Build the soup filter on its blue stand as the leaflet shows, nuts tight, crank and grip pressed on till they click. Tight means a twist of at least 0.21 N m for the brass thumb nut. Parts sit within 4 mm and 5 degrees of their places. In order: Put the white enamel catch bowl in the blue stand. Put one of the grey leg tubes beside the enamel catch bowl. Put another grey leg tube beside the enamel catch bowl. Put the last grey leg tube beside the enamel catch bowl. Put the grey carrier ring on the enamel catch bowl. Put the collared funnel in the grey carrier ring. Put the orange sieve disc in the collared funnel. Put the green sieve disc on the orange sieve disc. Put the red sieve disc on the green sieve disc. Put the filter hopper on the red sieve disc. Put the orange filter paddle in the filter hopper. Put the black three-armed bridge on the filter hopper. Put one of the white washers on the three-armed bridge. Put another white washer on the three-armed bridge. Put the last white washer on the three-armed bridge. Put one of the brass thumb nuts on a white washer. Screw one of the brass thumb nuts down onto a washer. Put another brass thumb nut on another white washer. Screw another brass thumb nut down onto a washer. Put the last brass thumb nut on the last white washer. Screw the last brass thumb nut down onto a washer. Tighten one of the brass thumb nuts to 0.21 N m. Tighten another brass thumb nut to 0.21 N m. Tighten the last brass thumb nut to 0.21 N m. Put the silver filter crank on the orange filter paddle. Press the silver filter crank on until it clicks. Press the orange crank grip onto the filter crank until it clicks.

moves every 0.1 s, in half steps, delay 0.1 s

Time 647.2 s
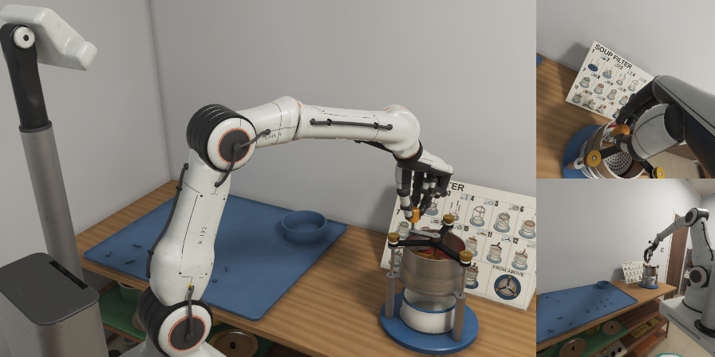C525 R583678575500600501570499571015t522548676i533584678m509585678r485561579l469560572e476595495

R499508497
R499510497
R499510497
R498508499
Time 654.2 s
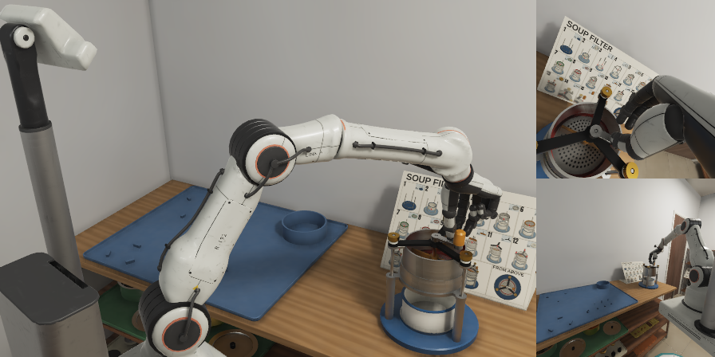C525 R608686562499600502571499571018t529548676i533587678m509587678r486557592l469557582e494604496

R501498481t484497500r500500502l501499501
Rt483496500l501499501
Rt481495500l501499501
Rt479494500
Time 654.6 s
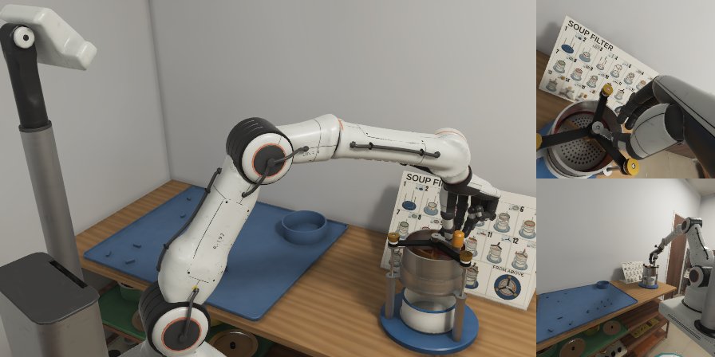C525 R607686561499600502571499571017t528549676i533587678m509587678r486557594l470555585e493603495

Rt478494500
Rt486499500i500497500m500496500
Rt491503500i500496500m500495500
Rt493503500i500495500m500495500
R508498486t492503500i500495500m500495500
Rt490503500i500495500m500495500
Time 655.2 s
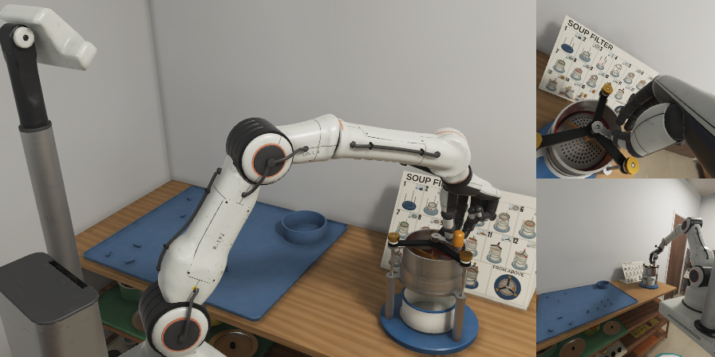C525 R607686561499600502571499571010t531552677i533583678m509582678r486557594l470555585e493603495

Rt489503500i500495500m500494500
Rt489504500i500495500m500494500
Rt489505500i500495500m500499500
Rt489506499m500500499
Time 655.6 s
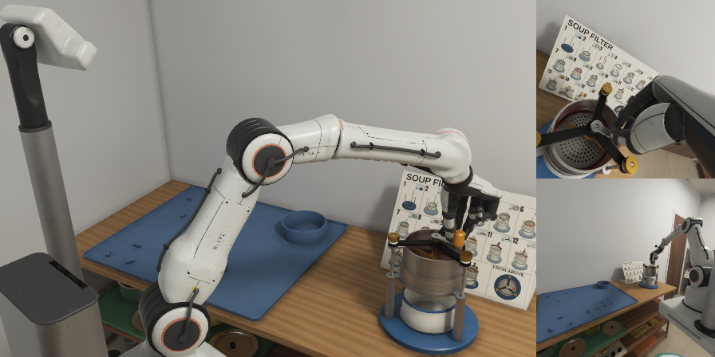C525 R607686560499600502571499571002t532554677i534576678m509577679r486557594l470555585e493603495

Rt490507497i499498499m499494497r500500499l500500499
Rt491516493i498494497m499489495r500500496l500501497
Rt492524490i498490495m499485493l501500496
Rt492525490i498490496m499486493r500500496l501501496
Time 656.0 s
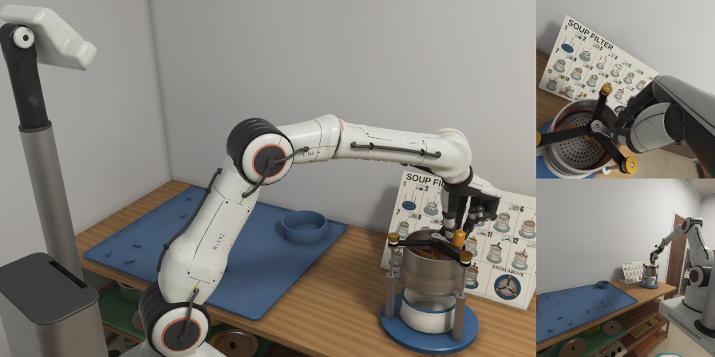C525 R607687560499600502570499571000t533556676i533573677m509577678r486557592l470556582e493603495

Rr500500496l501501496
Rr500500496
Rr500501496l500501497
Rr500501496l500501497
